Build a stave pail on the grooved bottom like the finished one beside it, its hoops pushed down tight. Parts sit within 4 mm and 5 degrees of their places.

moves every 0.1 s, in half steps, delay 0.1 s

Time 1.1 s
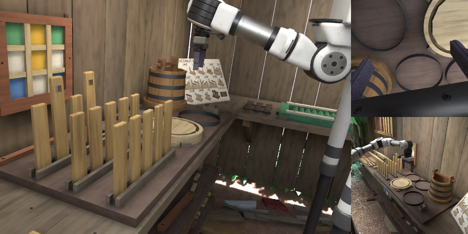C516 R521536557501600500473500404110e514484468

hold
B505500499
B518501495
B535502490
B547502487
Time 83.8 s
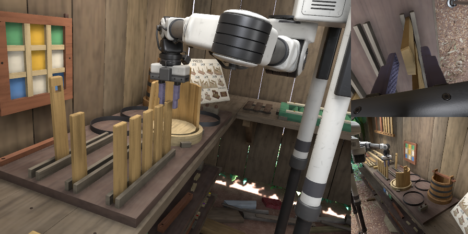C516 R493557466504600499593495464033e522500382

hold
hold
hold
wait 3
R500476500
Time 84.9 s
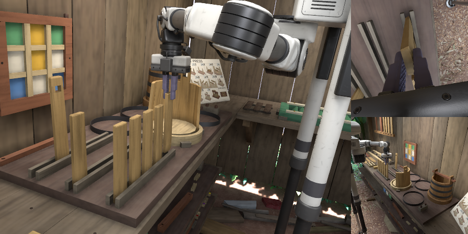C516 R494546467504600499593495465012e522493384

R534452562498492500500
R544476581498490500500
R551492594500490500500
R554498598502490500500
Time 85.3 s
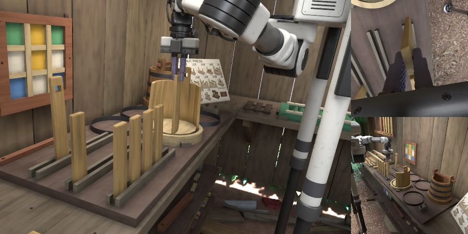C516 R502537481505600498595495470012e511483395

R554500598502488500500
R554500598502488500500e436482598
R555500596500490500500e433500606
R550500587500490498500e446498599
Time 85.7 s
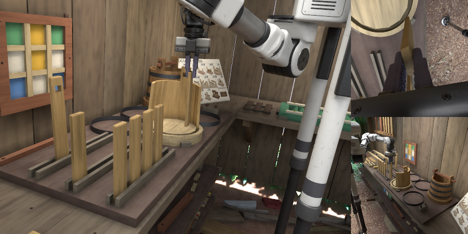C516 R513537501504600499597495478012e498479416

R541502576502490498500e459502590
R532510560502494500500e463520573
R524522543502496500500e472524556
R514532523e485518533
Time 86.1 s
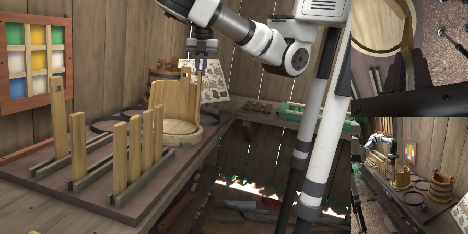C516 R521538516505600499598495483012e490481432

R505534509
R502524502500500500500
hold
hold
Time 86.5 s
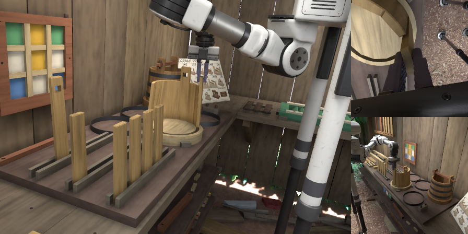C516 R523544518505600499599495484012e489483434

hold
R498502498
R498506500
R498508500
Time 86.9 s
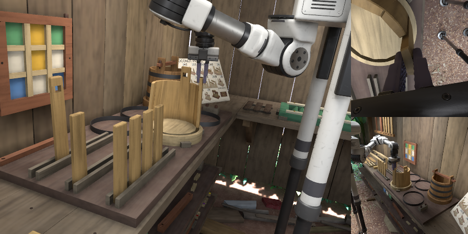C516 R522545518505600499599495484012e489483434

R498510502
R500510502
R500510502
R500510500
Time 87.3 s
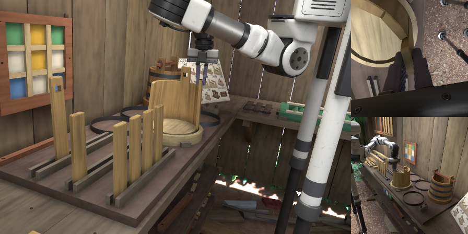C516 R522547518505600499599495484012e489484434

R500510500
R502510502
R500514502
R498498500
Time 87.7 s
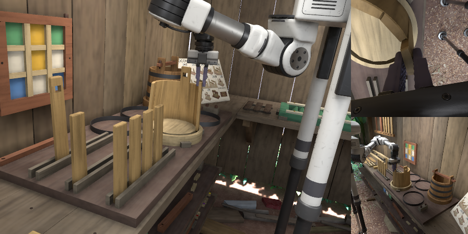C516 R522548518505600499599495484012e489484435

R498498500
hold
hold
hold
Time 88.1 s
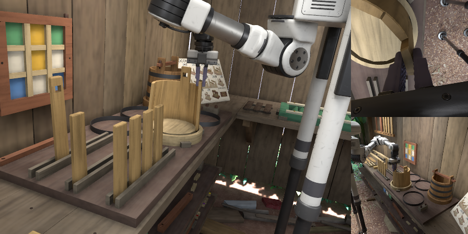C516 R522548518505600499599495484012e489484434

hold
R500490500
R502484500
R502488500
R500496500
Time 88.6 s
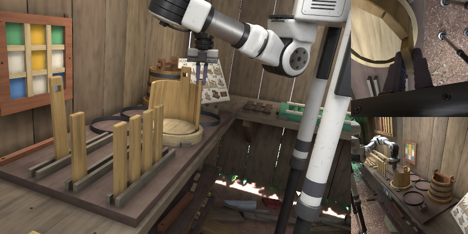C516 R522546518505600499599495484012e489483434

hold
hold
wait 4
R500502500
hold
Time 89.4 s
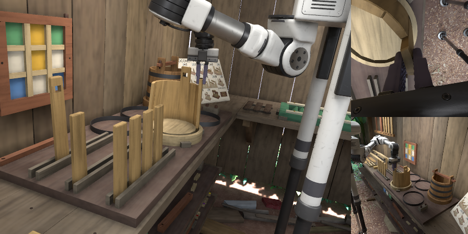C516 R522546518505600499599495484012e489483434

R500500500
hold
R500500500
R502504500
R502508502
R502510502
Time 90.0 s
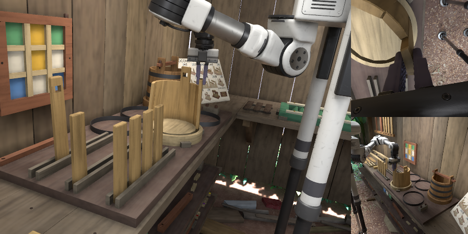C516 R523546519505600499599495484012e489484435

R500510502
R500510500
R500510500
R500510500
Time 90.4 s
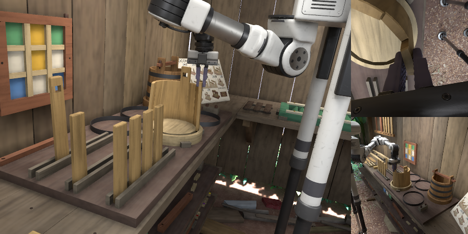C516 R523549519505600499599495484012e488484435

R500510502
R500510502
R500510500
R500510500
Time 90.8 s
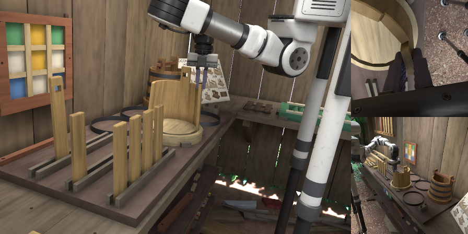C516 R523551519505600499599495484012e488485435

R500510500
R500510502
R502510502
R500510502
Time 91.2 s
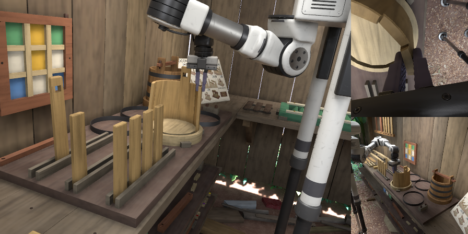C516 R523553519505600499599495484012e488486436

R500508500
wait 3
R500500500500500500521
hold
hold
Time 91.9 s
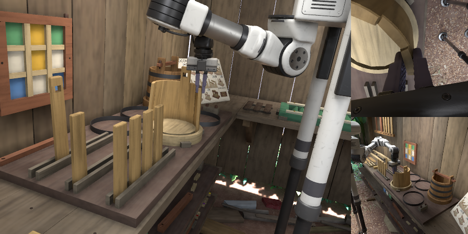C516 R523554519505600499599495484012e488487436

hold
hold
hold
hold
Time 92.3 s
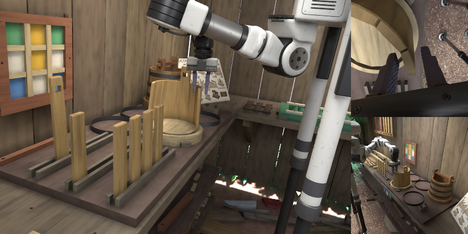C516 R523554519505600499599495484033e488487436

hold
R500486500
R500464500
R495450489
R487452473500504500500
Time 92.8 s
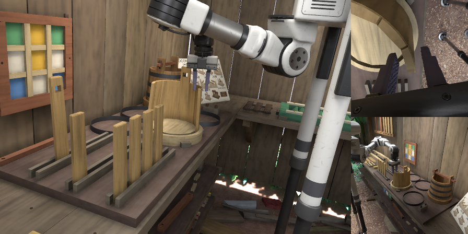C516 R523549519505600499599495484033e489484434

R473464447500506500500
R460480422500508500500
R450492402500508500500
R445496390498508500500
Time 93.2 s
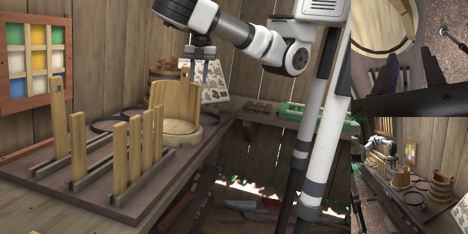C516 R516543506505600499598495479033e496486415

R441496388498508500500
R441496388498510500500
R441496386498510500500
R441496386498510500500e589512414
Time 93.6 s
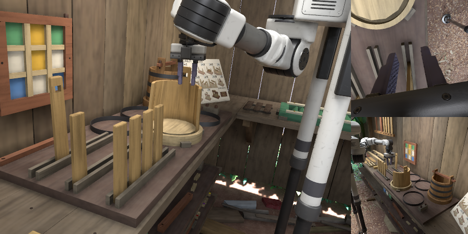C516 R504542483505600499596495473033e511494392

R441498388500508500500e592498427
R443498390498508500500e588486441
R450502402498508500500e574480459
R460512422498508500500e553490473
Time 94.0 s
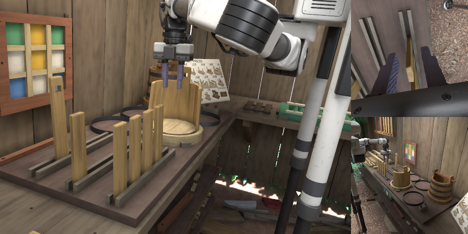C516 R492541459505600499594495467033e530492379

R473524449500506500500e530510483
R486536475500504500500e511522489
R493532489
R498518498
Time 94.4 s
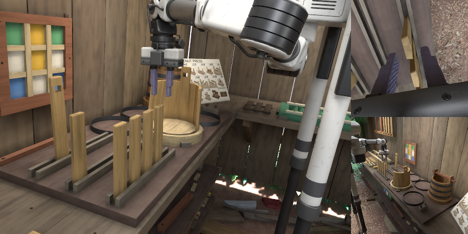C516 R487547450505600498593494463033e534495376

hold
hold
R500500500500502500500
hold
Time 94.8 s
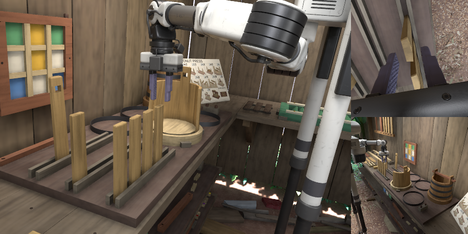C516 R487548450505600498593495463033e534496376

hold
R500520500
R498540502500498502500
R498544502
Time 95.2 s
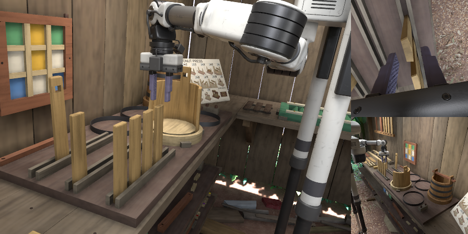C516 R487551450505600498593495463033e534498376

R500534500
R500520500
hold
hold
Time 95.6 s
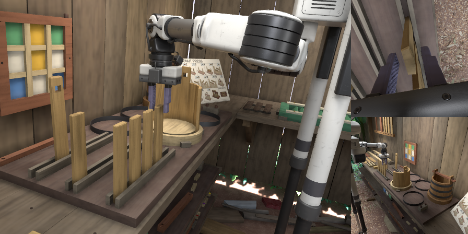C516 R487557450504600498593495463033e533500376

R500500500502500500467
hold
R500500500500500500500
hold
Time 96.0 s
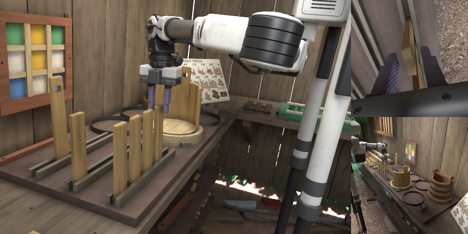C516 R487557450504600499593496463033e534500375

hold
hold
hold
hold
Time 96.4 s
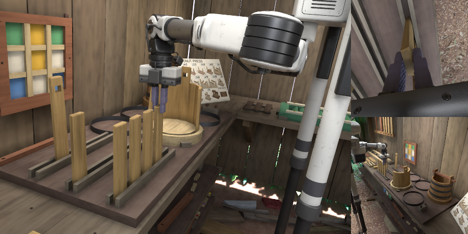C516 R487557450504600499593495463012e534500375

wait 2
R500476500
R502452500
R505430507
R510420517500502500500
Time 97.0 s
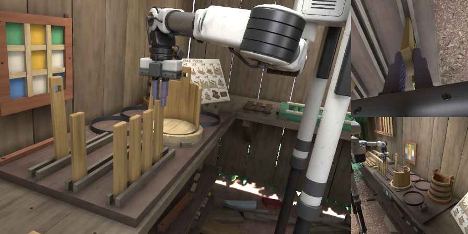C516 R487549450504600499593496463012e534496376

R518428538500504500500
R528448557500506500500
R541472576500508500500
R548490587500510500500
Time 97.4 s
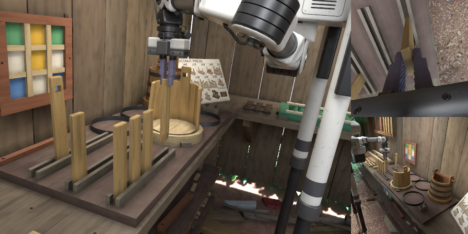C516 R492537459504600498592496460012e530489379

R551498594500510500500
R551500596500512500500
R551500594500512498500
R549500593500510498500
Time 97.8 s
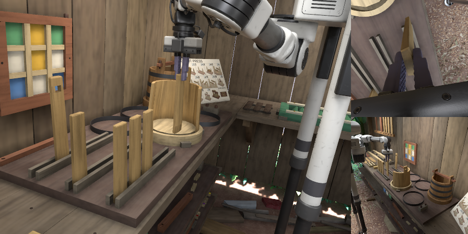C516 R504537481504600497588495452012e514482394

R551500594502510500500
R549500591502510500500
R544500583502510500500e437504588
R537502570500508500500e443516583
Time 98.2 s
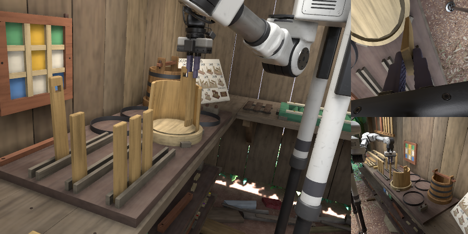C516 R514537500504600497584495446012e500478412

R529512553500506500500e459514564
R520522538500504500500e475506548
R512530521e485508527
R505534509
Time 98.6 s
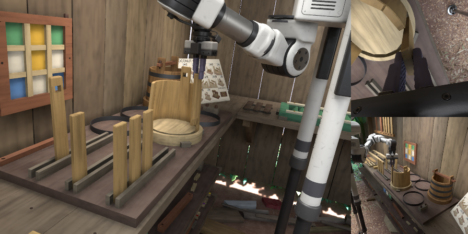C516 R519541508504600497582495443012e494480423

R500522502
R500508500
hold
hold
R500502500
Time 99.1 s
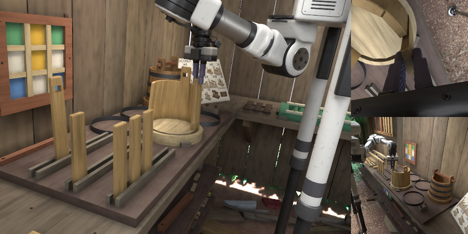C516 R519544509504600497582495443012e493481424

R500506502
R500510502
R500510502
R502510502
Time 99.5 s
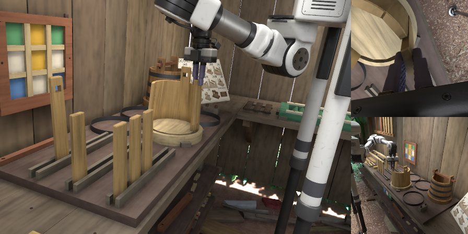C516 R519546509504600497582495443012e493482424

R502510502
R500510502
R500510502
R502510500
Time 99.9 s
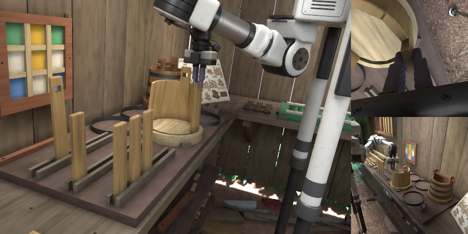C516 R519548509504600497582495443012e492483425

R502510500
R500510502
R500512502
R500512500
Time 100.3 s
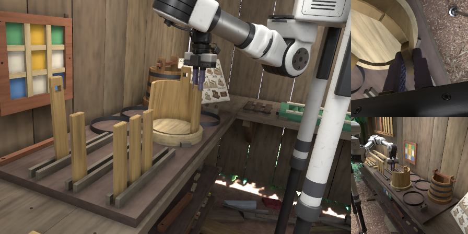C516 R519550510504600497582495443012e492483426

R500510500
R500510500
R502510500
R502512500
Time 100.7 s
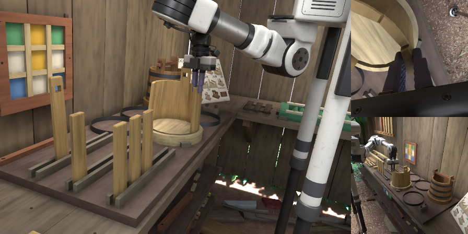C516 R519553510504600497582495443012e491484426

R500512500
R500508500
hold
hold
R500502502500500500521
